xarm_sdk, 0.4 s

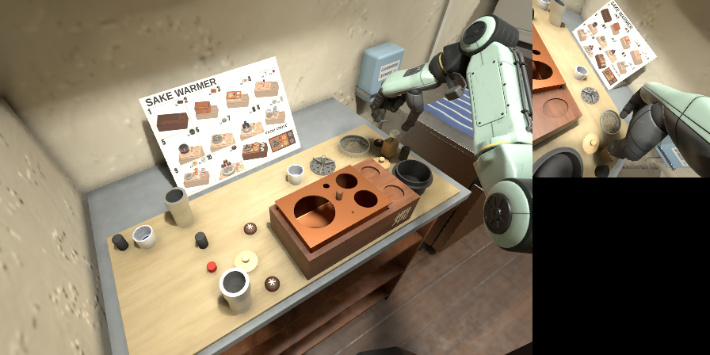R 19 -625 183, -7 -9 -99, 73 -68 1, 33, tips 19 20 149, 20 92 150, 8 53 90, -13 48 79. Base. Camera 391 -29 651, -3 -69 -72, -99 11 -7
arm.set_servo_cartesian([19.4, -625.0, 183.2, 179.5, 6.5, 47.1])
arm.set_gripper_position(246)
arm.move_thumb(19.0, 20.0, 148.7)
arm.move_index(19.7, 92.2, 150.0)
arm.move_middle(7.8, 52.5, 89.6)
arm.move_ring(-13.3, 48.3, 79.2)
base.move(0.0, 0.0, 0.0)

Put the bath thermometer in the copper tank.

arm.set_servo_cartesian([-23.4, -668.2, 156.3, 180.1, 11.5, 48.0])
arm.set_gripper_position(245)
arm.move_thumb(19.2, 20.5, 148.7)
arm.move_index(19.1, 91.4, 149.9)
arm.move_middle(7.8, 52.6, 88.9)
arm.move_ring(-13.3, 48.9, 78.9)
base.move(0.3, 0.0, 0.0)
